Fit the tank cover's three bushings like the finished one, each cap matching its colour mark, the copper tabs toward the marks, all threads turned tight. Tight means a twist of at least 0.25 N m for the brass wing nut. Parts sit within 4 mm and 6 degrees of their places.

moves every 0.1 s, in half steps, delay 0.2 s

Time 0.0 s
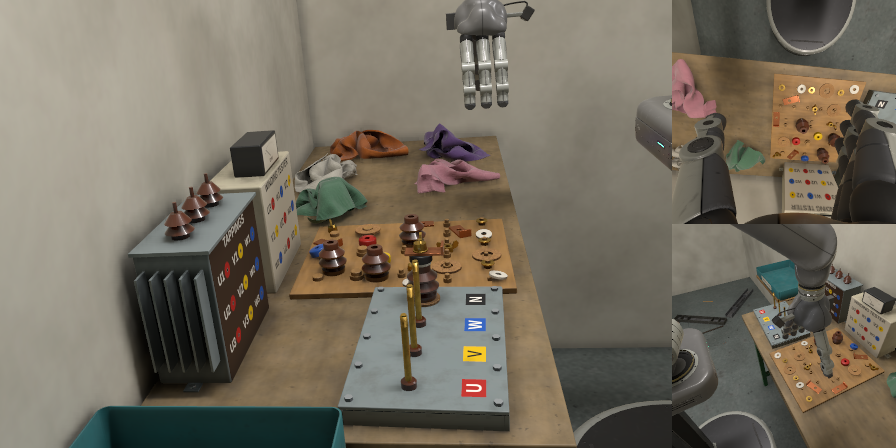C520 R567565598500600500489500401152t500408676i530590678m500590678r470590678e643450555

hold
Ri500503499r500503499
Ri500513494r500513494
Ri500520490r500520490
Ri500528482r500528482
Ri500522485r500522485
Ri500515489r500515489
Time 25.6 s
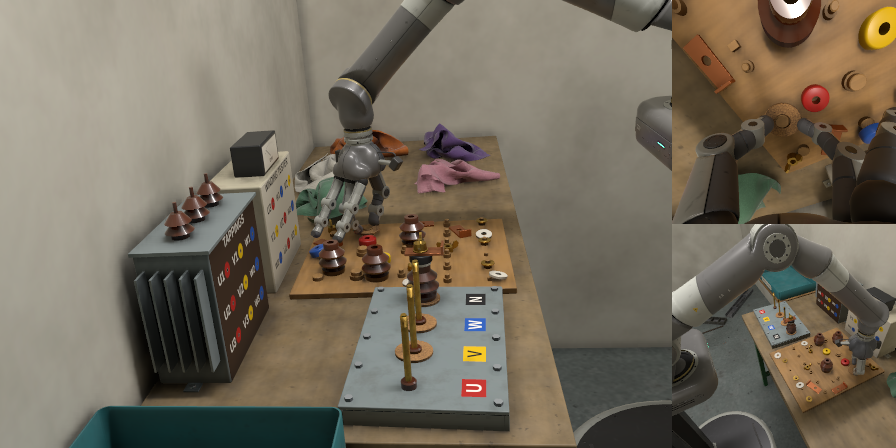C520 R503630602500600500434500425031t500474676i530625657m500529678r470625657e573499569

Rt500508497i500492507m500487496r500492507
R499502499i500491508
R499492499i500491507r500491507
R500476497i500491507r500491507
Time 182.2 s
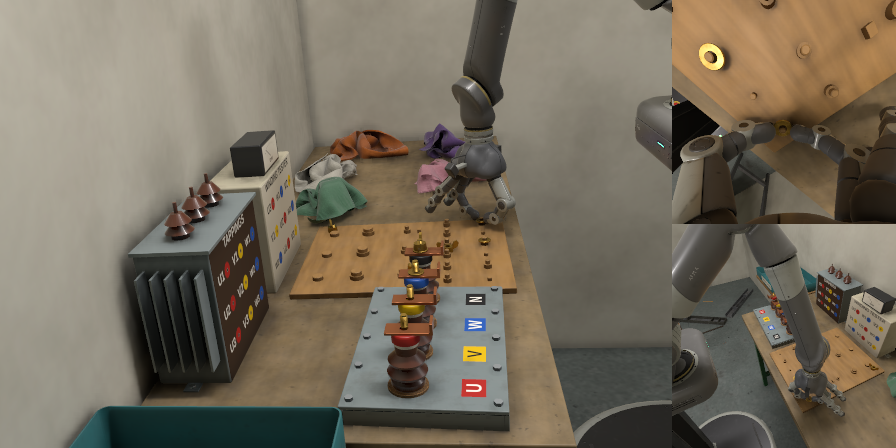C520 R564636601500600500437500578017t500477658i530620661m500518660r470619662e589477567

R500488500t500506498i500492506m500492497r500492505
R500474497i500492505r500492505
R498450489i500492505m500492496r500492505
R491430476i500492505r500492505
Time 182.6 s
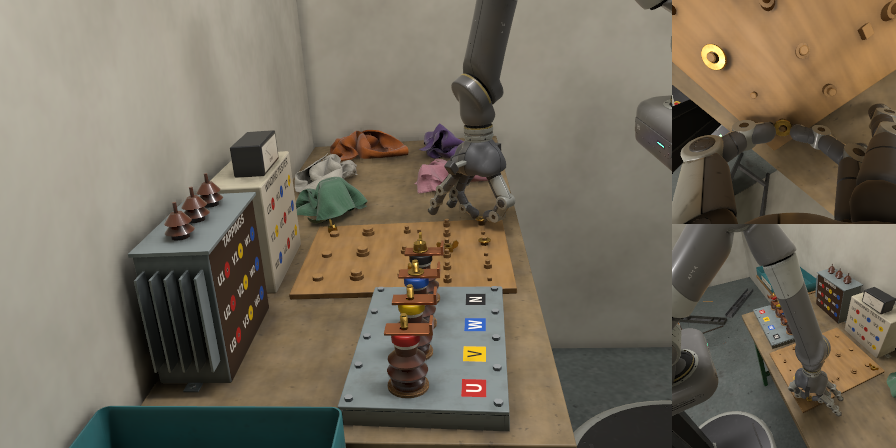C520 R564633600500600500438500578017t500478658i530610668m500518661r470609669e591475565

R485420460i500492505r500492505
R478418447i500492504r500492504
R473422435499502499500i500492504
R472426428
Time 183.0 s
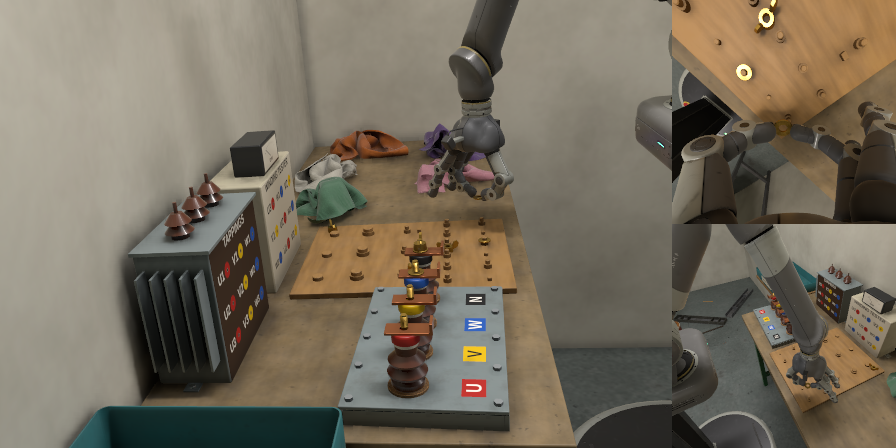C520 R561616592499600500438499578017t500478658i530601673m500518661r470600674e601465553

R471432424501502499500i500496502r500497501
R469440419
R465454415500502500500
R463468409
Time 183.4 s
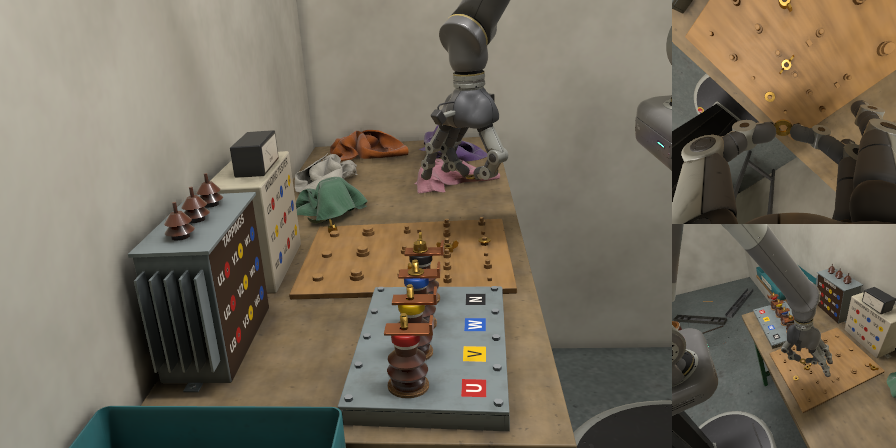C520 R555601575499600501439499579017t500478658i530595676m500518661r470595676e613458542

R461484405e504502461
R461494402497500500500e493508457
R461500402499502501500e490512460
R463502404e490514460
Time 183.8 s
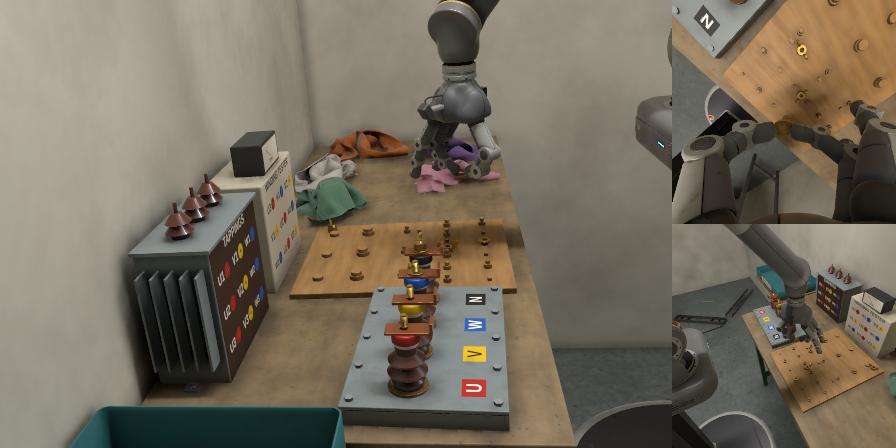C520 R547596554499600500440499580017t500478658i530595676m500518661r470595676e615458533

R463500404499502501500
R463500404
R463500404499502501500
R463500404
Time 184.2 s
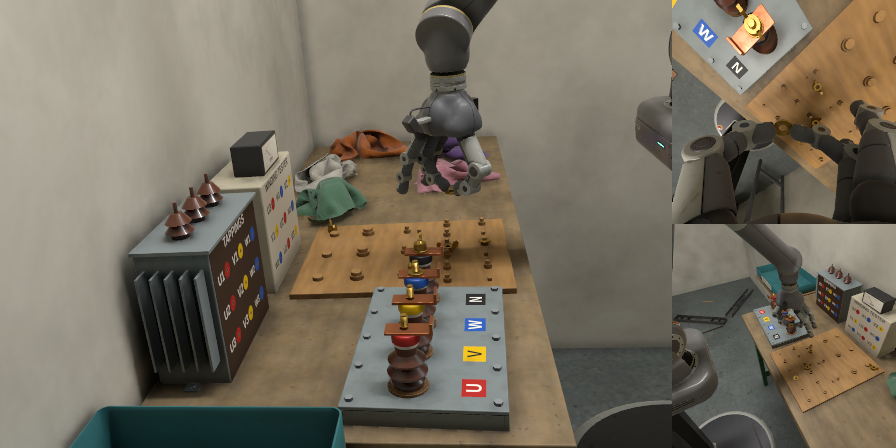C520 R538596532499600500441499581017t500478658i530595676m500518661r470595676e613462524

R461500402
R463500404499502501500
R463500404
R463500404
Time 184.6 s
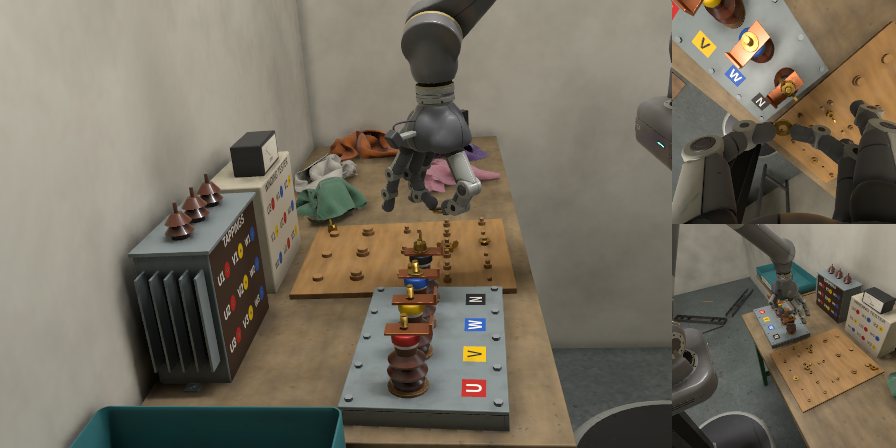C520 R530596510498600500442499582017t500478658i530595676m500518661r470595676e610467514

R461500405499502501500
R463500404
R463500406500502503500
R465504412
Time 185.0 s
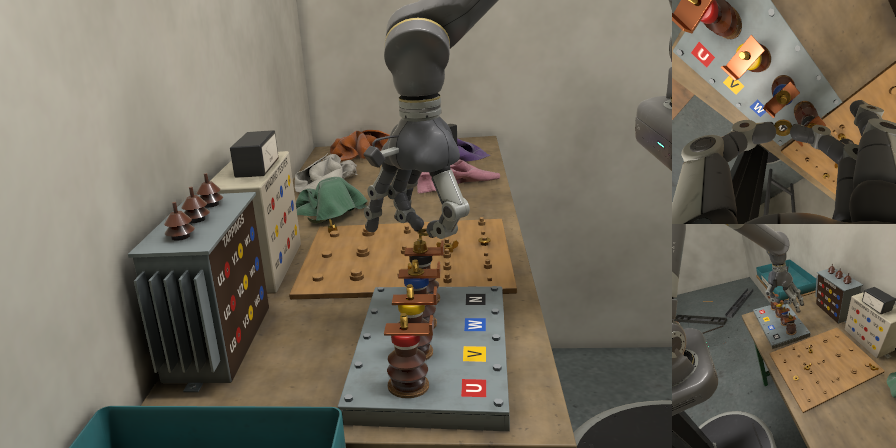C520 R522596489498600500443499582017t500478658i530595676m500518661r470595676e605475504

R472512428
R478518447
R486522467
R494522484e495516486
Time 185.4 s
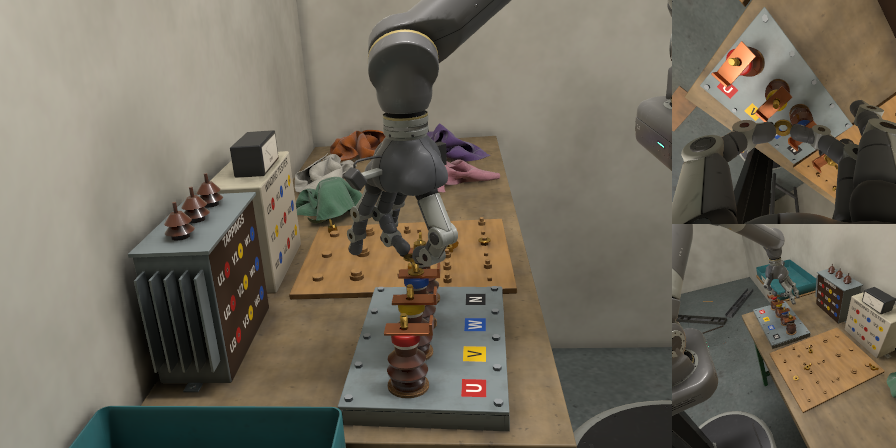C520 R515599472498600501444498583017t500478658i530595676m500518661r470595676e601484496

R499516496e500508492
R500508500
R500504503499502501500
hold
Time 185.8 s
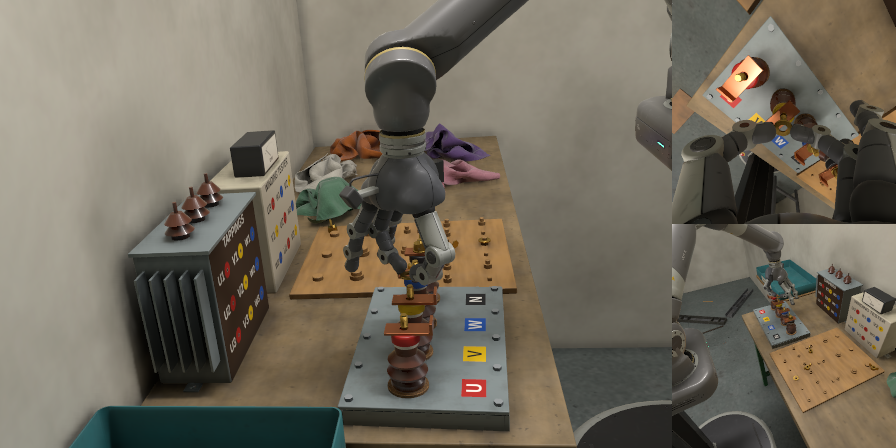C520 R514602470497600500444498583017t500478658i530595676m500518661r470595676e600487494

hold
R501502499501500499500
R500504500503500497500
R500508500
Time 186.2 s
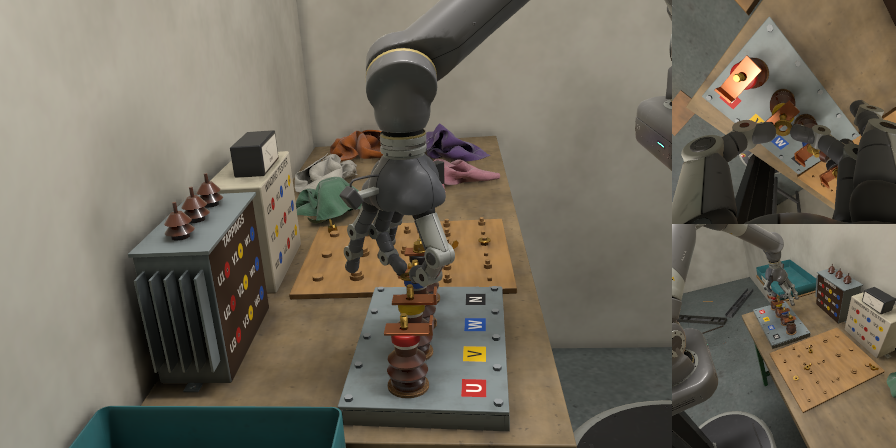C520 R514603470497600500445498583017t500478658i530595676m500518661r470595676e600487494

R501514501
R501520501
R500524500
R500524500
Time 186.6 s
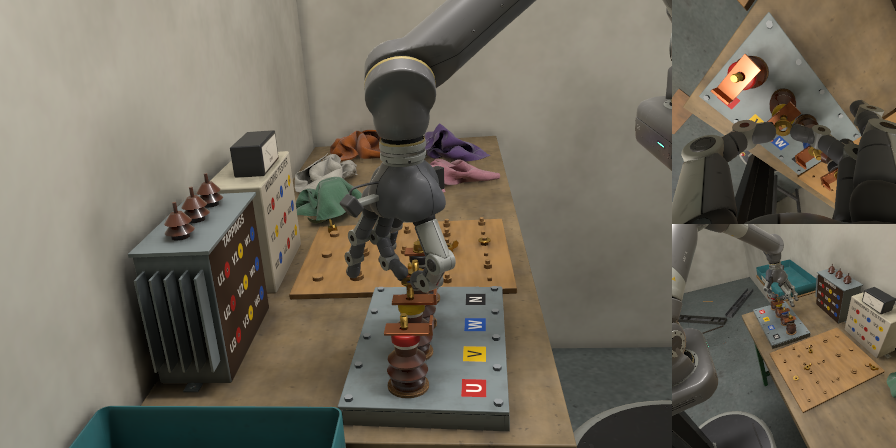C520 R515606470498600501445498583017t500478658i530595676m500518661r470595676e599489493

R500520500
R500514500
R500508500
hold
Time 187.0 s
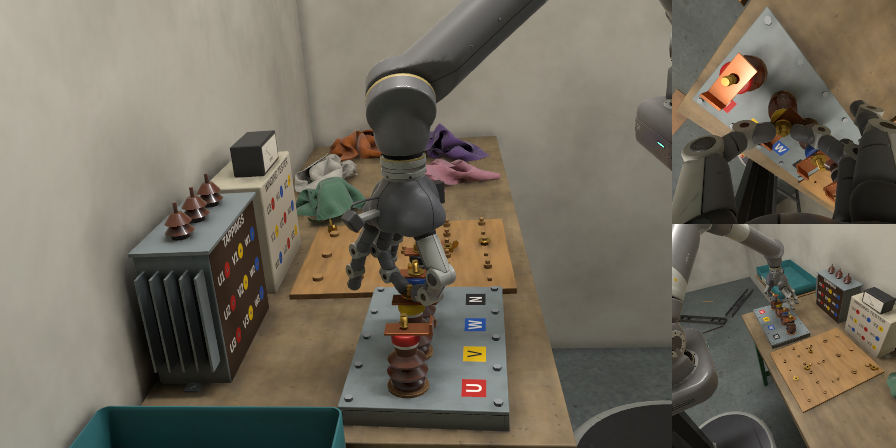C520 R514610470498600501445498583017t500478658i530595676m500518661r470595676e598491492

R501502501
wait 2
R500500500t500503499m500496498
Rt500499500m500499500
R500498500t500498500m500502500
R500496500t500497500m500503500
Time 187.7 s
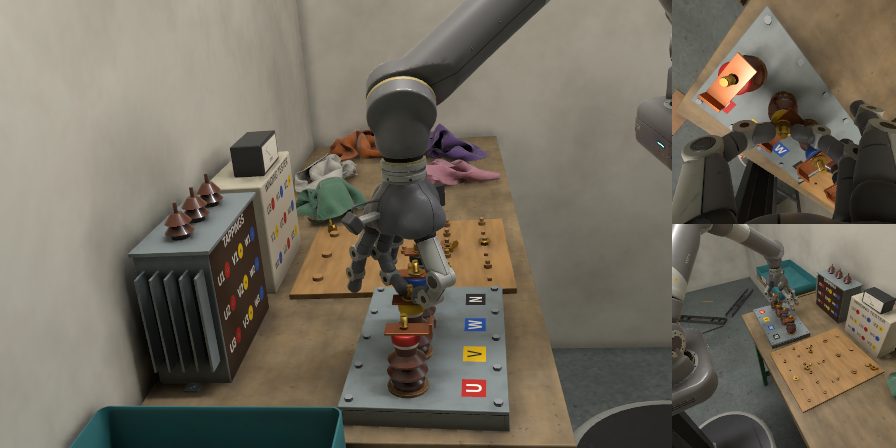C520 R514611470498600501445498583017t500478658i530595676m500518661r470595676e598491492

R500486500t500496500i500504498m500506500r500504498
R501472504t500498500i500516492m500504500r500515492
R507458513i500517491r500520489
R513454526t500499500i500519487m500502500r500520488
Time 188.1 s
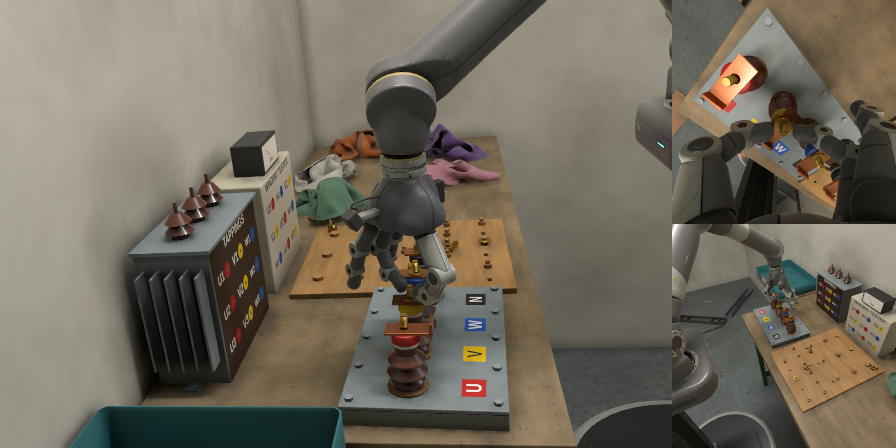C520 R515607470498600501445498583024t500475658i530600674m500522661r470599674e599489493

R522466548i500513491r500515490
R530486568t500499500i500512490r500510492
R536496586500502497500i500508494
R541498595500504497500r500504496
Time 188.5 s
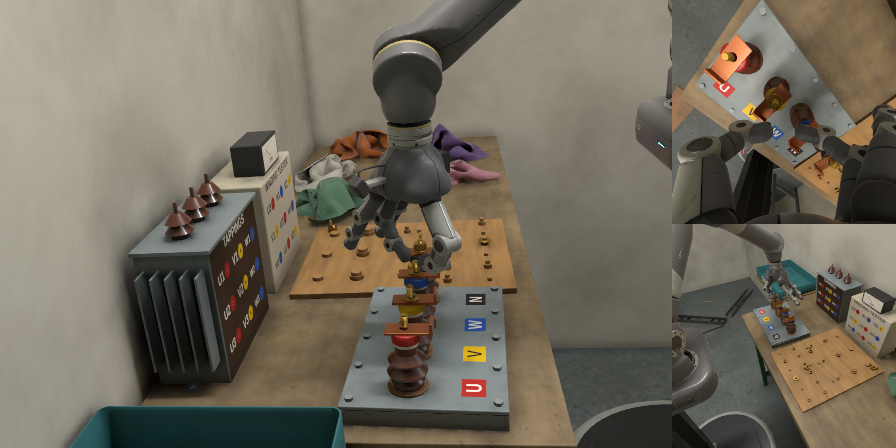C520 R519600480498600501445498583027t500474658i530621660m500524661r470621661e603480499

R544498598i500505496
R546500600500502500500r500503497
R544500598501502499500i500502498m500500499r500503497
R544500598501504499500
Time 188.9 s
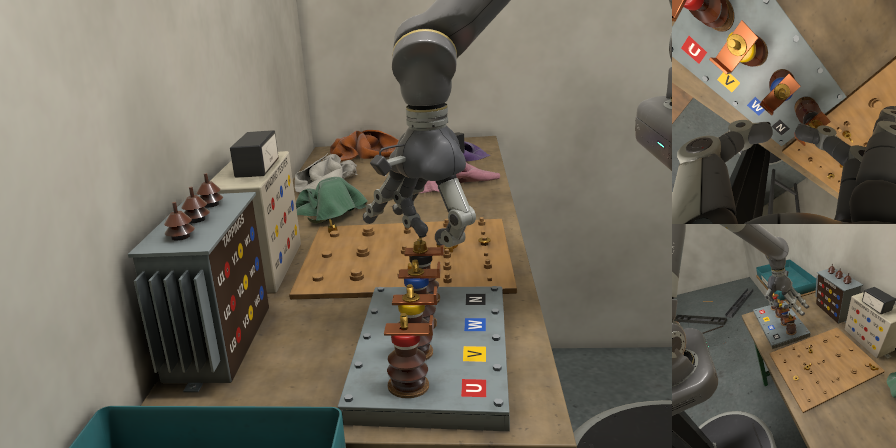C520 R529600502498600500446499584027t500474658i530624658m500524661r470621660e608471509

R544500598
R544500598500502497500r500503497e517476539
R544502598500502497500e513480537
R544508598501504499500
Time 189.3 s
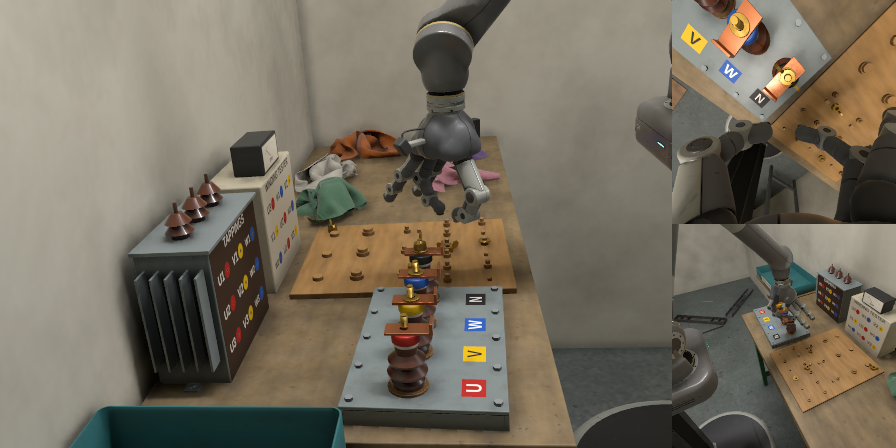C520 R539600524499600500448499585027t500474658i530624657m500524660r470620661e612464519

R544516598r500503497
R544526595500502497500
R542536592r500503497
R540544591500502500500r500506495
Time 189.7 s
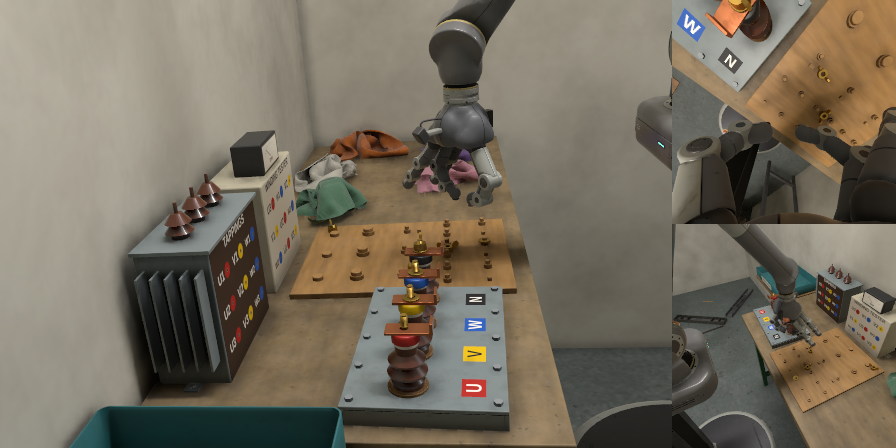C520 R548604546500600500450500587027t500474658i530624657m500524660r470619662e612461529

R540548588500504500500
R539550584r500507493
R530550568r500503497
R522546550r500502498
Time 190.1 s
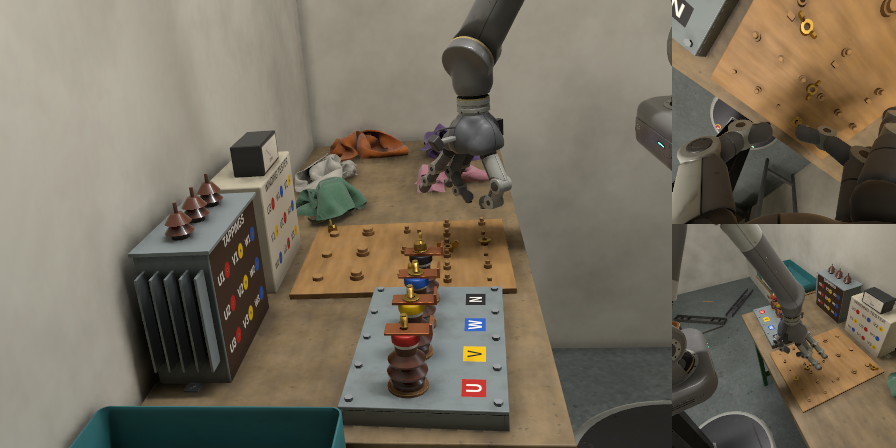C520 R557615566500600499451500587027t500474658i530624657m500524660r470623658e605463538

R514538530501502499500r500504496
R508528514
R501516504r500504496
R500506500r500503497
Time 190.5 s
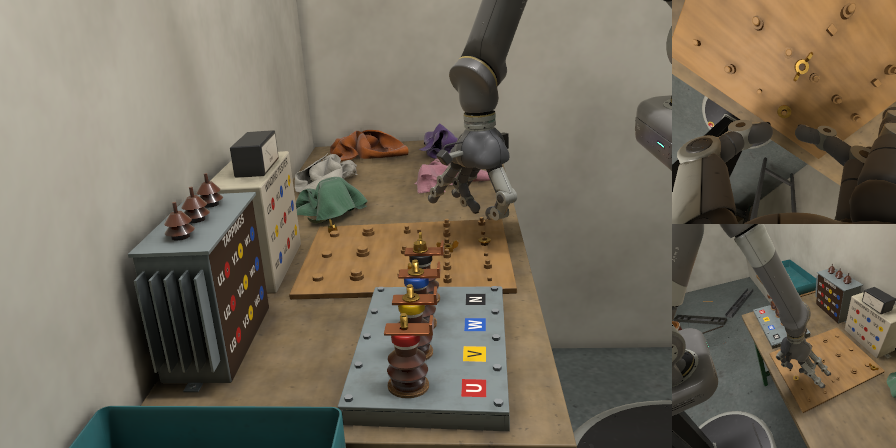C520 R561623573501600500452501588027t500474658i530624657m500524660r470622659e598468544

R500502500
hold
Rr500503497
hold
R500502500
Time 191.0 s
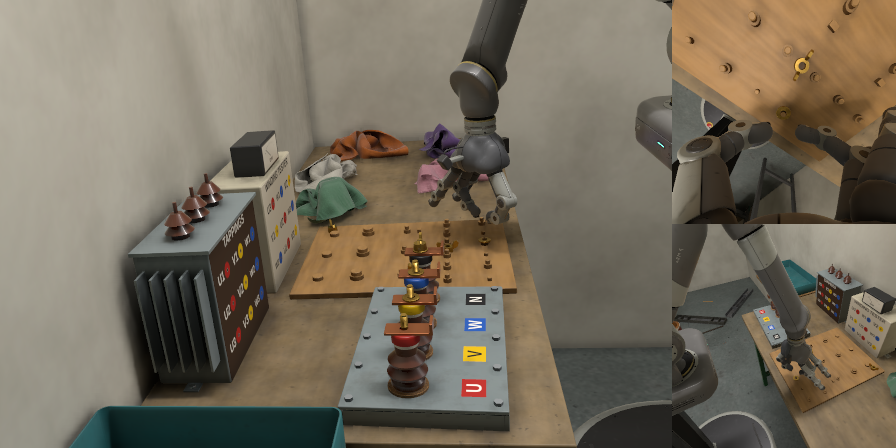C520 R561624573501600500452500588027t500474658i530624657m500524660r470621660e597468544

R500510500r500503497
R500520500
R500530500
R499536501r500503497
R500534500
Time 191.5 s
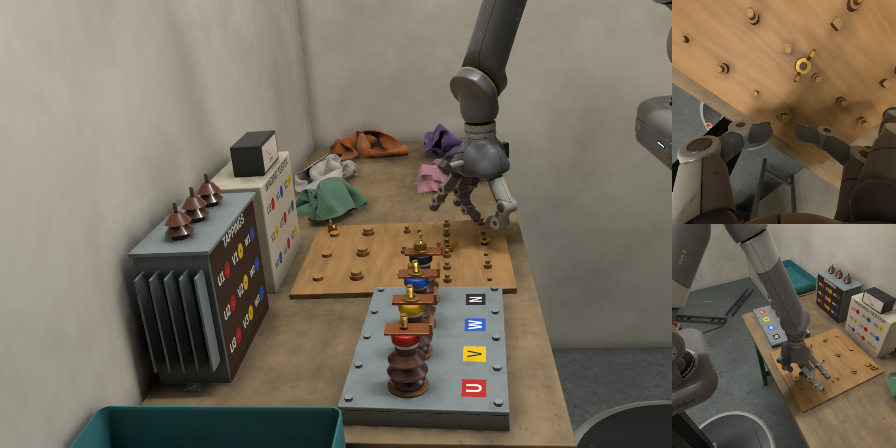C520 R561629573501600500452500588027t500474658i530624657m500524660r470620661e594471546

R500526500500500503500r500503497
R500516500r500503497
R501510501t500504500m500496500r500506494
R500506500t500505500m500495500
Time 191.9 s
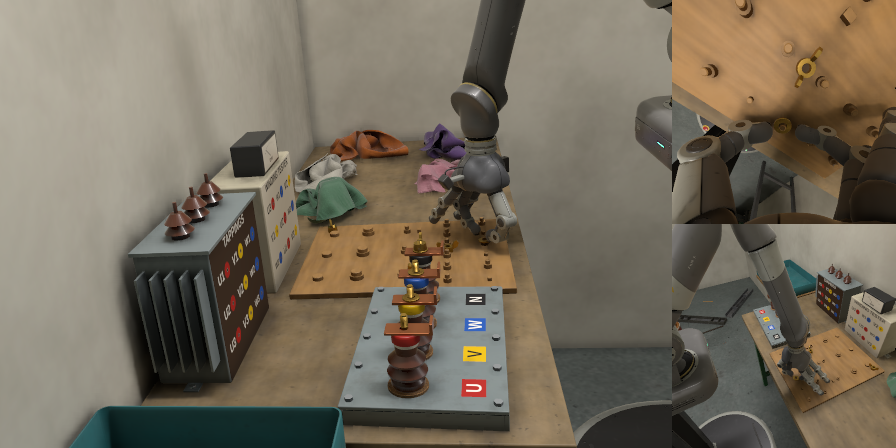C520 R561635573500600500452500588027t500474658i530624657m500524660r470618663e590474549

R500504500
Rt500504500m500495500
Rt500503500m500495500
Rt500498500
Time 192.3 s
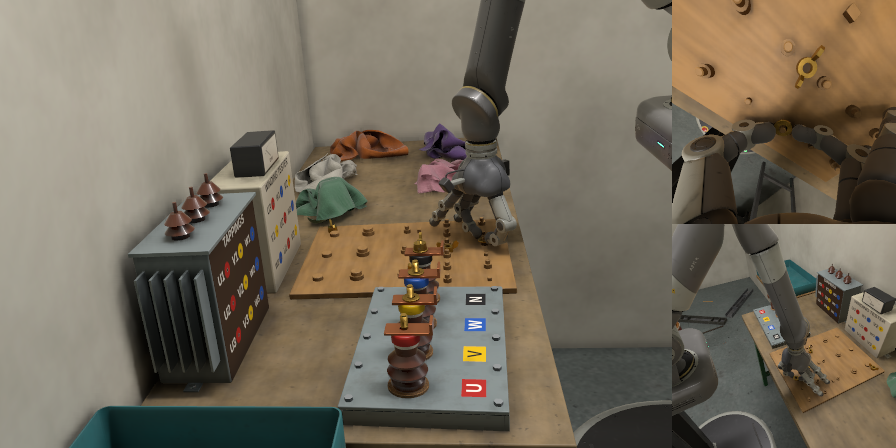C520 R561636574500600500452500588018t500478658i530624657m500519660r470619662e589475550

Rt500500499m500499499
Rt500502498i500497503m500496498r500504497
Rt500505497i500493506m500495496r500499500
Ri500493506m500494497r500495504
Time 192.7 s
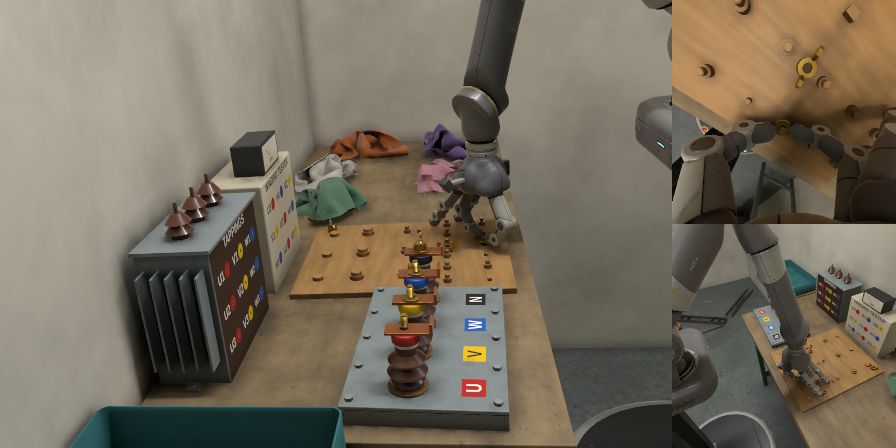C520 R561636574500600500452500588017t500477658i530624657m500517660r470619662e589475550

Rt500506497i500492506m500492496r500492506
R500498500i500492506m500492497r500492506
R500488500i500492506r500492505
R500474500i500492505r500492505
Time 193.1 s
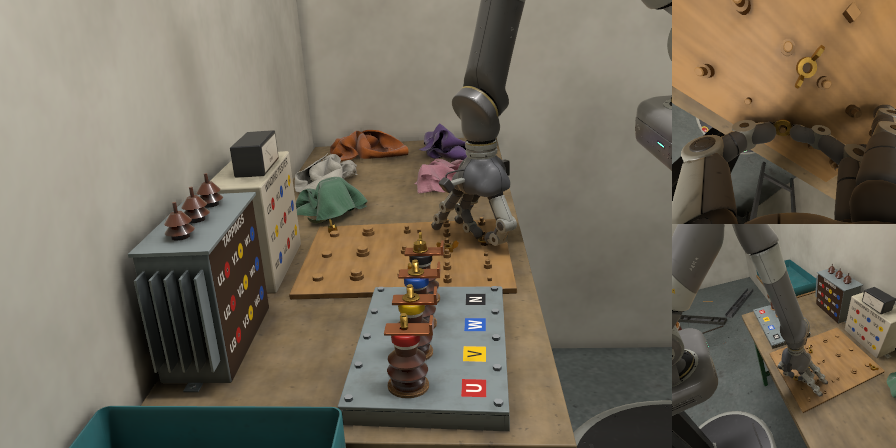C520 R560636574500600500452500588016t500478658i530615665m500518660r470613666e589475550

R500450500i500492505r500492505
R499430496i500493504m500492496r500492505
R494416484i500492504r500493504
R488410470
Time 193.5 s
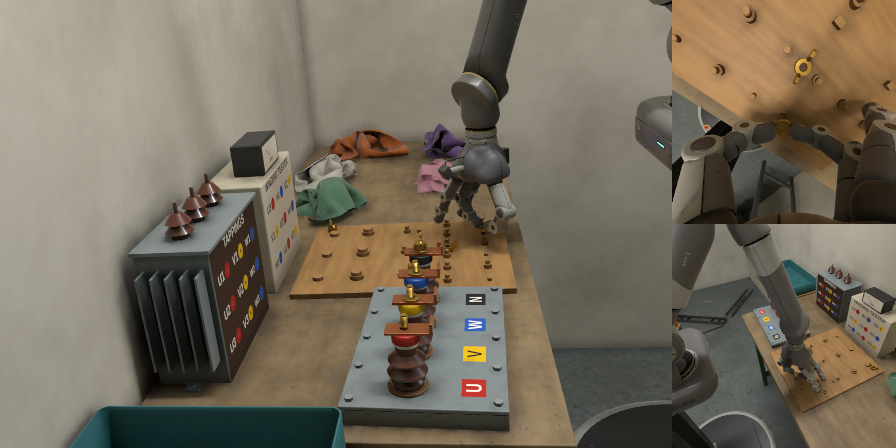C520 R560625573499600500452500588016t500478658i530606671m500518660r470604672e597468545

R482412454t500505498i500494503
R475418441i500494503r500498501
R470430429500498497500
R466442419
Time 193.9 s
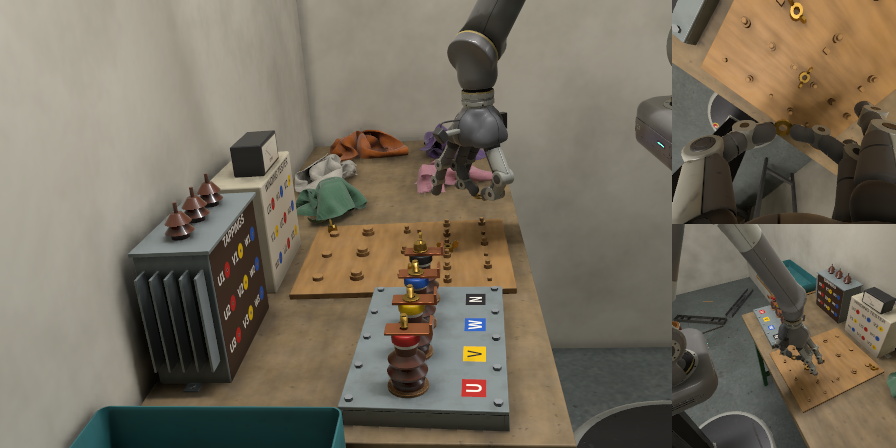C520 R557606564499600500452500588016t500478658i530598675m500518660r470599675e613459537

R461462411500498500500
R459478405499496501500
R460490404e495512456
R460498404500498500500e488516451
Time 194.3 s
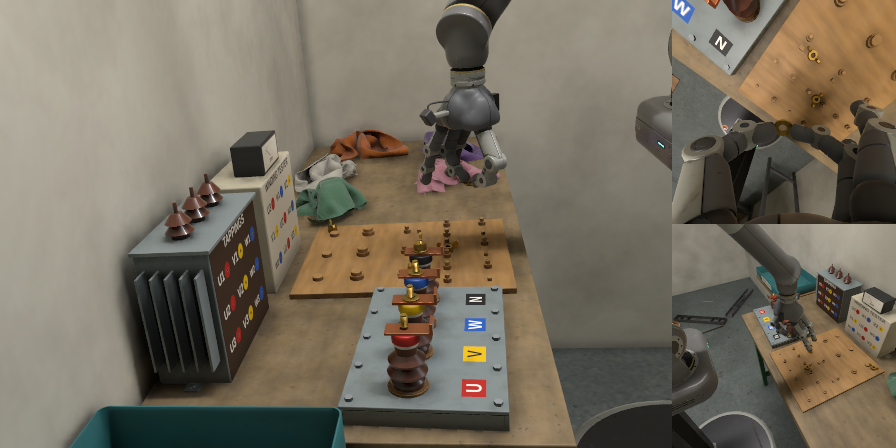C520 R549596544499600500450500587016t500478658i530595676m500518660r470598675e618458531

R460500401500498500500e483518455
R460500404499498501500e483520458
R460500404
R460500404499498501500
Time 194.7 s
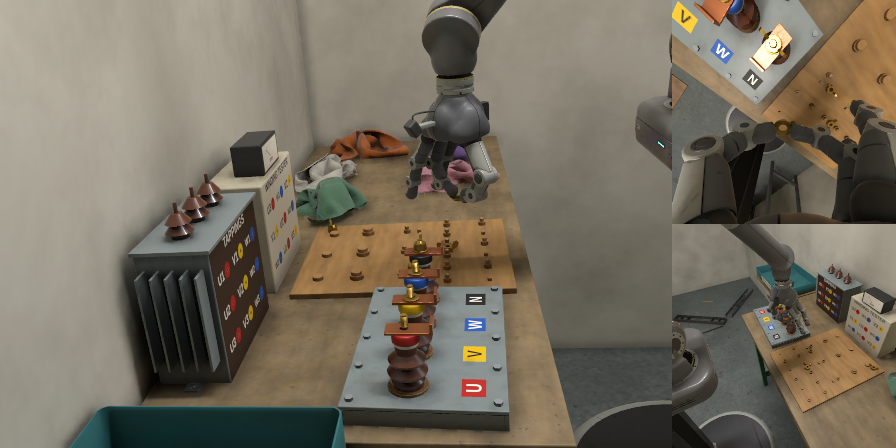C520 R540596523499600500449499586016t500478658i530595676m500518660r470598675e615462520

R460500404499496501500
R461500405
R461500405499498501500
R460500404
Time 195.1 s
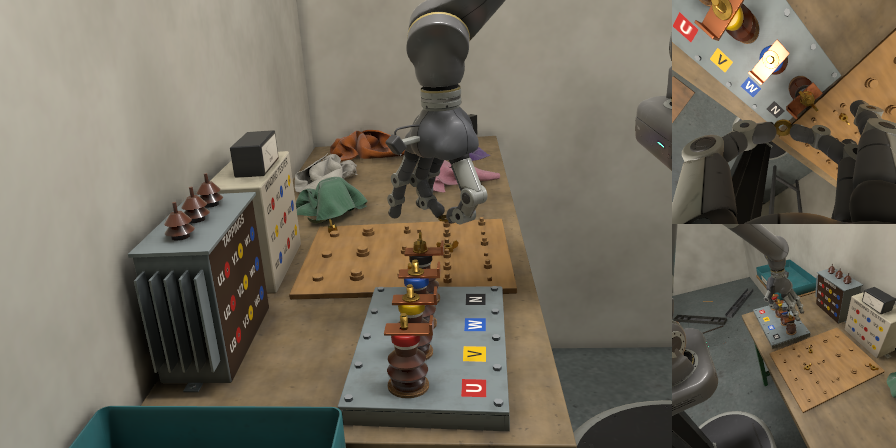C520 R531596501499600500448500585016t500478658i530595676m500518660r470598675e611468510

R459500405497498503500
R461500405
R461500405499498501500
R461500405
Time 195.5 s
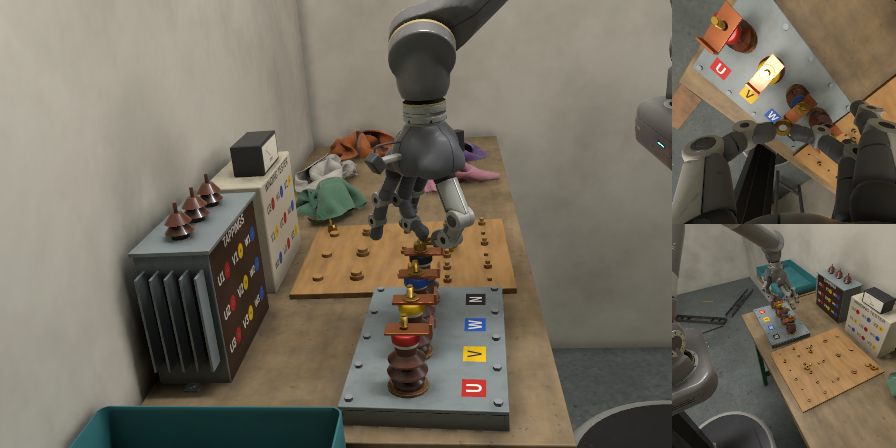C520 R522596479498600499447500585016t500478658i530595676m500518660r470598675e606477501

R461502408499498501500
R464504414
R469510428497498503500
R477518445
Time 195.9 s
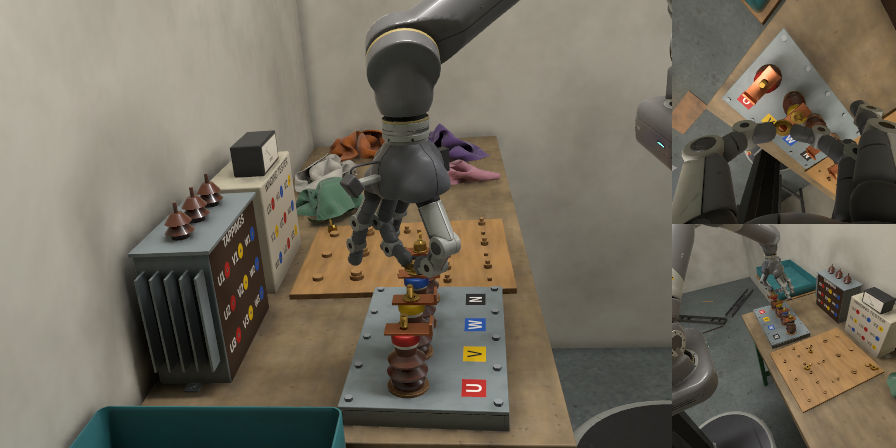C520 R514596458498600499445500584016t500478658i530595676m500518660r470598675e600489492

R486522467
R494522484
R497516497
R500508500
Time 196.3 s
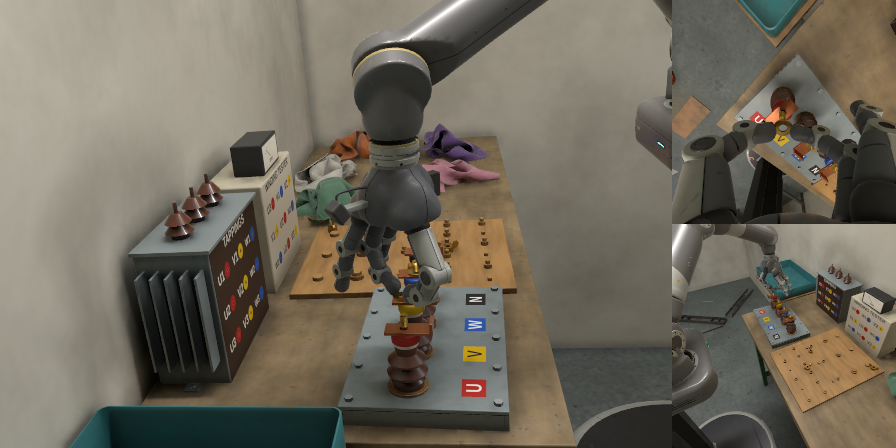C520 R510601449498600499445500583016t500478658i530595676m500518660r470598675e596497488

R500504500
hold
hold
hold
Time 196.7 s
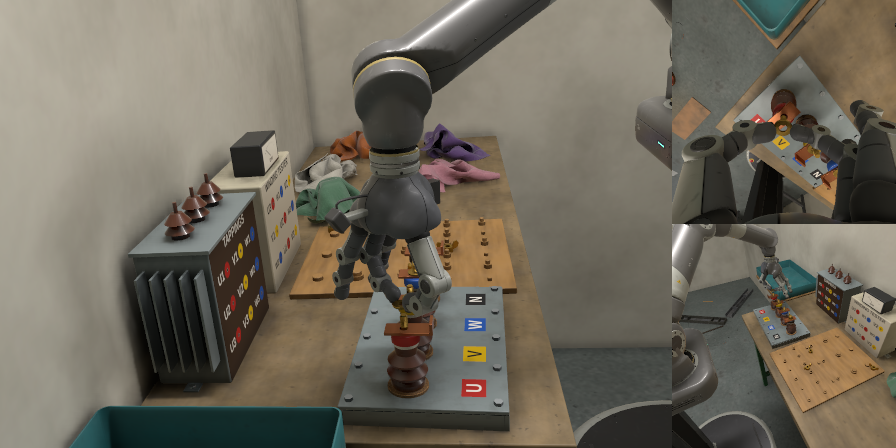C520 R510602449497600498445500583016t500478658i530595676m500518660r470598675e596498488

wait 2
R501502501501500499500
R501504501504500496500
R501510501
R500514500
R501518501
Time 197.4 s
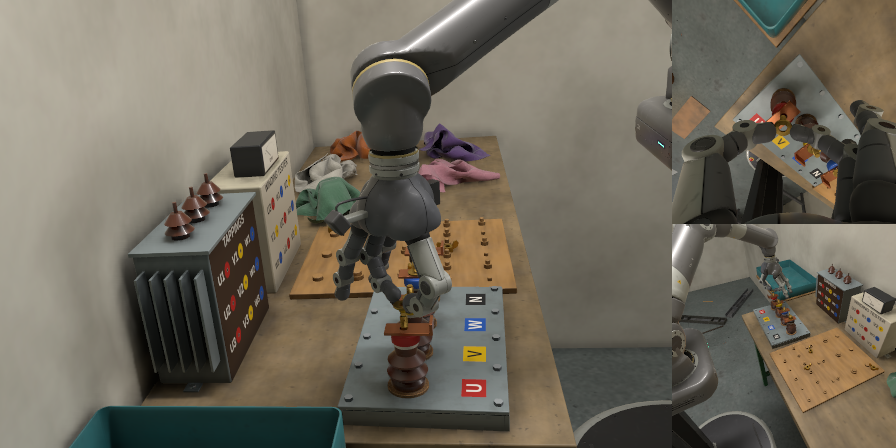C520 R510603449499600500445499583016t500478658i530595676m500518660r470598675e595499488

R500522500
R500526500
R500522500m500491495r500499500
R500514503
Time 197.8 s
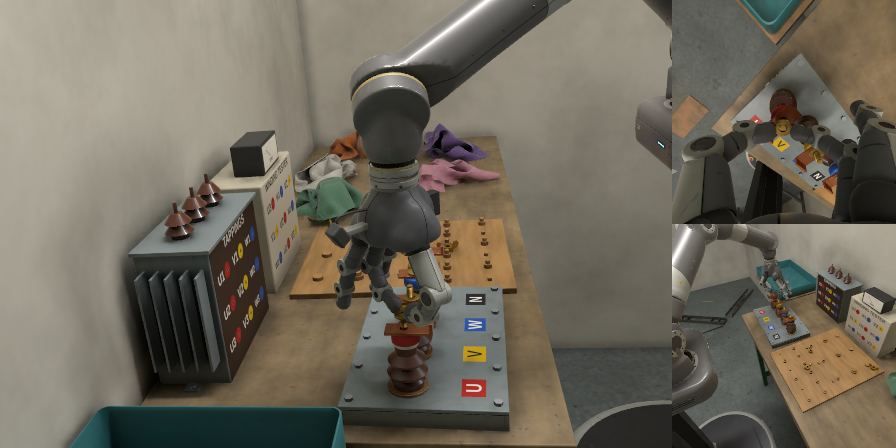C520 R510608449499600500445499583016t500478658i530595676m500518660r470598675e594502487

R500508503
Rr500498501
hold
hold
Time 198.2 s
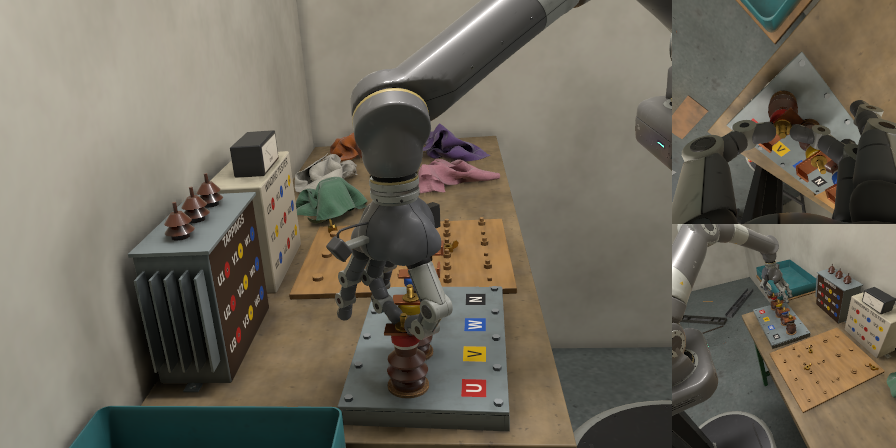C520 R510611450499600500445500583016t500478658i530595676m500518660r470597675e594502487

R500500500t500502499m500496498
Rt500500501m500499500r500501499
R500498500t500498500m500502500
R500496500t500497500m500503500
R500488500t500495500m500505500
R500480500t500497499i500514492r500513493
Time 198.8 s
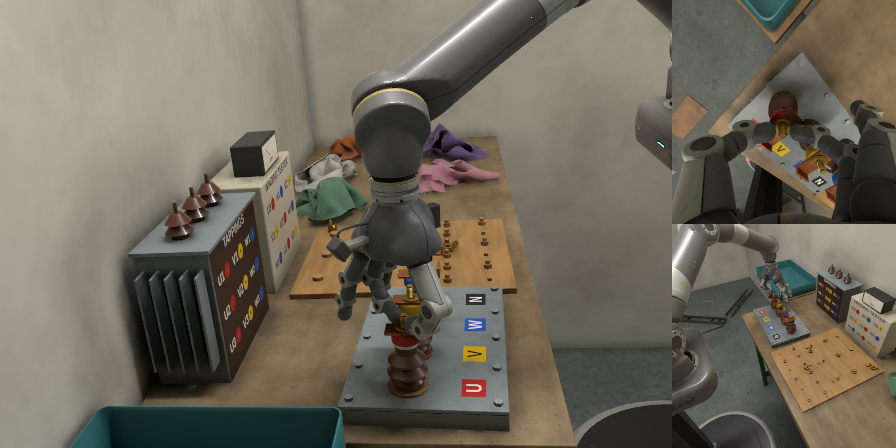C520 R510610450499600500445499583017t500477659i530595676m500518660r470596676e594502487

R500466500t500499499i500519489m500503500r500517490
R500458500i500520488r500516490e511484500
R501462501i500517488r500515490e510488499
R500476500i500512491r500511492
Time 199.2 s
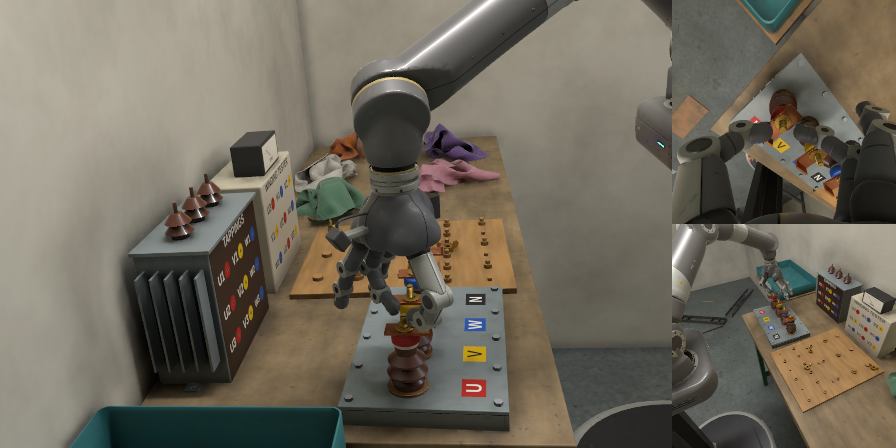C520 R510605449499600500445499583025t500474658i530609669m500522660r470609669e596499487

R500488500r500509493
Ri500504496r500505495
hold
Ri500501499r500502498
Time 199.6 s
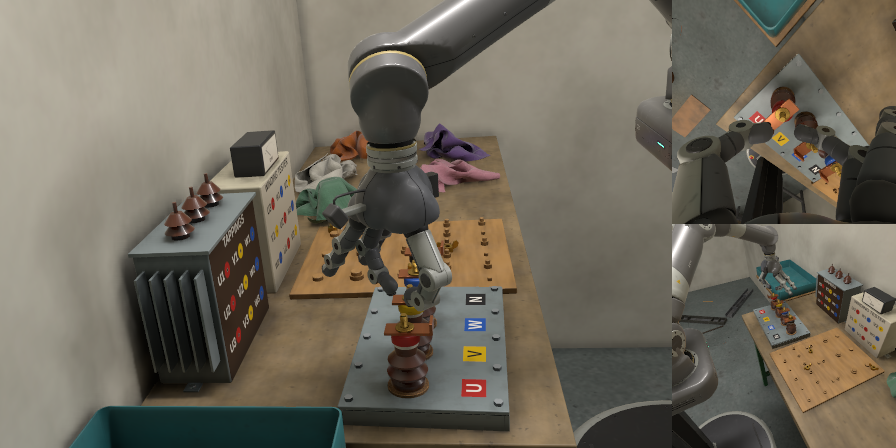C520 R510600450499600500445499584025t500474658i530624658m500523660r470622659e596498488

Rt500500501i500505496
R500500500t500493508i500505496m500508507
Rt500474519m500529518
Rt500449520m500552519
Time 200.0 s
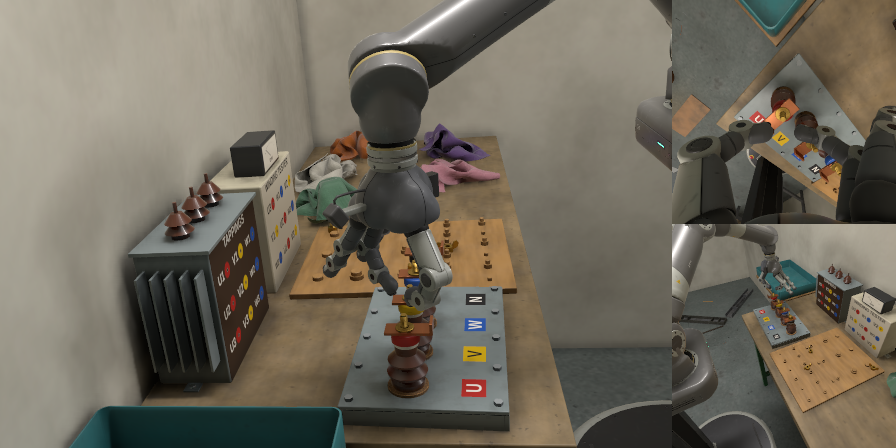C520 R510600450499600500445499583026t500474658i530623658m500523660r470624657e596498488

Rt500443511m500557510
Rt500459502m500540501
Rt500478497m500520497
Rt500489497
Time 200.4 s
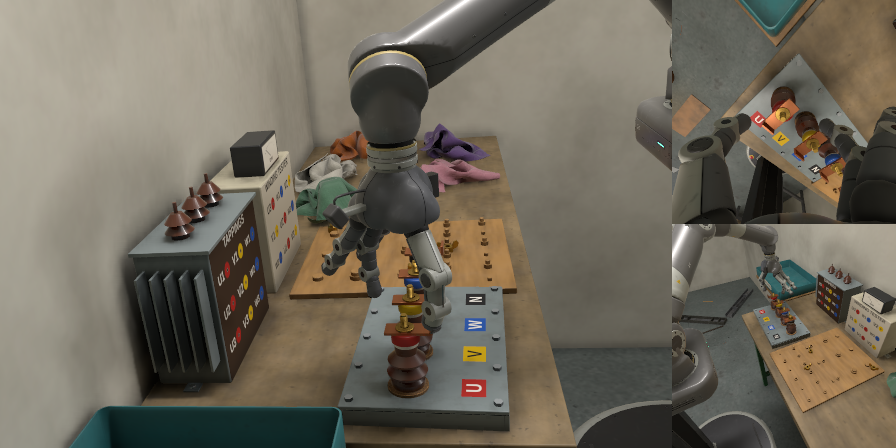C520 R510600450499600500445499583131t500424680i530624658m500579681r470625657e596498487

hold
R501500501500498500500t500501499i500501499m500496500
R504500510500496500500t500511499m500488500
R506500524500494500500
